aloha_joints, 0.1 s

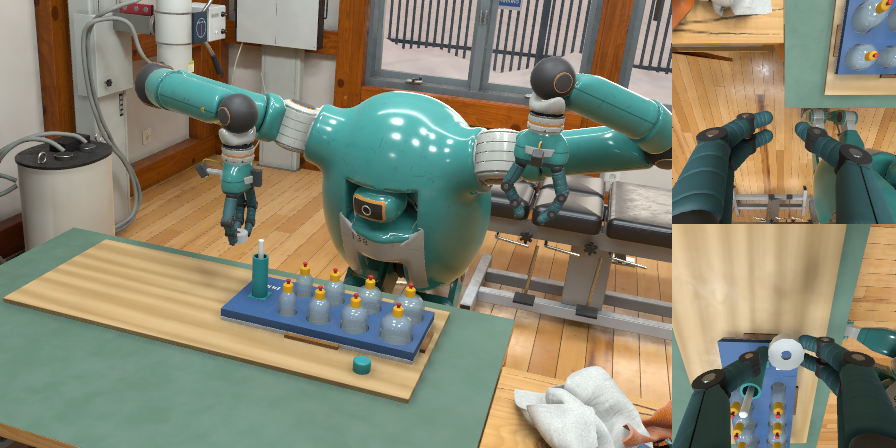R joints 130 78 -81 118 110 -90 -120, 443 -187 131, -3 -1 -100, -99 -15 3, 29, tips 0 -23 144, 12 23 146, -12 24 146. L joints 146 111 -77 127 -55 110 -38, 331 338 243, 0 0 -100, 0 -100 0, 24, tips 0 21 145, 12 -20 146, -12 -20 146. Torso joints 338. Base. Camera 1638 483 690, -87 -34 -36, -39 92 6
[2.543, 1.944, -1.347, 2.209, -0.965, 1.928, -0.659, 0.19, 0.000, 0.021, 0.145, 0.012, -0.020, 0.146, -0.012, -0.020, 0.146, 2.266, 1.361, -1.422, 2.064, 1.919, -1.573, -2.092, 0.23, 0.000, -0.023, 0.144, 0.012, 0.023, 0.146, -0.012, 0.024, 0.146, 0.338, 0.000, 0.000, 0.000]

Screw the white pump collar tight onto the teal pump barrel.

[2.541, 1.945, -1.348, 2.209, -0.965, 1.926, -0.661, 0.19, 0.000, 0.021, 0.146, 0.012, -0.020, 0.146, -0.012, -0.021, 0.146, 2.331, 1.227, -1.418, 1.920, 1.962, -1.627, -2.195, 0.11, 0.000, 0.000, 0.135, 0.012, 0.004, 0.140, -0.012, 0.005, 0.140, 0.338, 0.000, 0.000, 0.000]
